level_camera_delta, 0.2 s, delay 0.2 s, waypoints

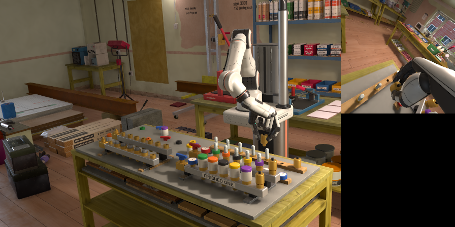R 367 578 1588, 1 100 0, 95 -1 -31, 23, tips 21 45 176, 33 89 178, 9 88 177, -14 60 80, -31 59 73. Base. Camera 742, -2 27 96, 100 8 0

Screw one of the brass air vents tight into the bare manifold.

R448486508500515501486t502518495i498490497m499492497r500501500l501500500 B499501500
